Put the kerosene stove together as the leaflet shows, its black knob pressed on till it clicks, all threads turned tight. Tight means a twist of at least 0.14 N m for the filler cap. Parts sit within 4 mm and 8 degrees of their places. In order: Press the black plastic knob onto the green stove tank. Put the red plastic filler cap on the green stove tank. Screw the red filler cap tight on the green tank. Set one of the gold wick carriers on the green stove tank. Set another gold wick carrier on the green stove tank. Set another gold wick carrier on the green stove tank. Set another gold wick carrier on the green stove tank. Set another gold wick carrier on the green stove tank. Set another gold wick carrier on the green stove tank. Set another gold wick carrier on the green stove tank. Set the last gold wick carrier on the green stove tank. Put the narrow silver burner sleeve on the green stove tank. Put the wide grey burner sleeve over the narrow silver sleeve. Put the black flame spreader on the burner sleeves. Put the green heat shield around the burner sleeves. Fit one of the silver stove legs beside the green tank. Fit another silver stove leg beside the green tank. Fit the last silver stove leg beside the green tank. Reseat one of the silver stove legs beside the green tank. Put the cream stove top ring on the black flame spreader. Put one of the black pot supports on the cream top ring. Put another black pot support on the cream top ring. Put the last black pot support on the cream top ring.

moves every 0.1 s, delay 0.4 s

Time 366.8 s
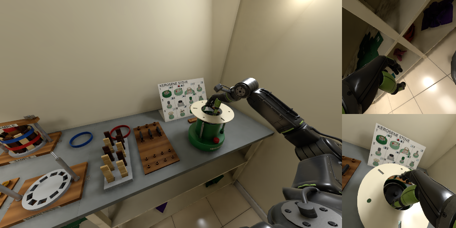C535 R554592386478598503490495599086t514505627i521605624m504607625r488604622l472604602e608575303 L404734248486597482530487406030t515476624i523431625m506431625r490460566l479461559e440633184 E478535

Ri500497501
Rt509455482i500499502
Rt510456482i500501501m502516496
Ri500502500
hold
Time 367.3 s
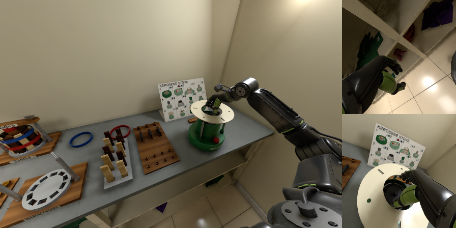C535 R554592386478598503490495599085t514506627i521605623m504607625r488604622l472604602e608575303 L404734248486597482530487406030t515476624i523431625m506431625r490460566l479461559e440633184 E478535

hold
Rt511454481i500503499
hold
Rt511454481
